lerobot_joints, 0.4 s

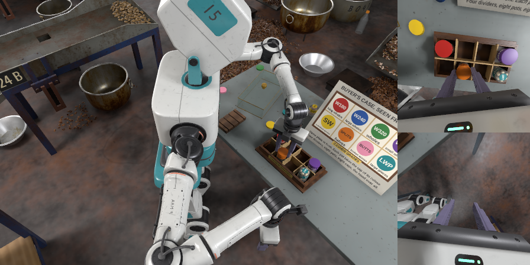R joints 75 97 -70 131 -85 93 34, 289 -399 178, 0 0 -100, 0 -100 0, 57. L joints 88 14 -101 92 -92 78 -46, 434 13 75, 1 0 -100, 82 -57 0, 45. Torso joints 402. Base. Camera 137 -712 1109, -6 62 -78, 100 6 -3
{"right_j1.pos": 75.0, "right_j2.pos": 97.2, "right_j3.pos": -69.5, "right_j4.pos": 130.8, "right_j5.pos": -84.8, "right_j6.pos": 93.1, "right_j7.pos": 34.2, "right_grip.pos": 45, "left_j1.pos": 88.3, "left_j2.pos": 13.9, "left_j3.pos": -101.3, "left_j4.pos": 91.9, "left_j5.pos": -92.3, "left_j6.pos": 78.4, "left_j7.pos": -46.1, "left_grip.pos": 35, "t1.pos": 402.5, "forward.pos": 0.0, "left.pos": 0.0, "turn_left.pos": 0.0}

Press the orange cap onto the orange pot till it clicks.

{"right_j1.pos": 75.1, "right_j2.pos": 97.2, "right_j3.pos": -69.4, "right_j4.pos": 130.7, "right_j5.pos": -84.7, "right_j6.pos": 93.3, "right_j7.pos": 34.2, "right_grip.pos": 45, "left_j1.pos": 88.3, "left_j2.pos": 14.0, "left_j3.pos": -101.1, "left_j4.pos": 91.9, "left_j5.pos": -91.8, "left_j6.pos": 78.6, "left_j7.pos": -46.3, "left_grip.pos": 45, "t1.pos": 402.1, "forward.pos": -0.1, "left.pos": 0.0, "turn_left.pos": 0.0}
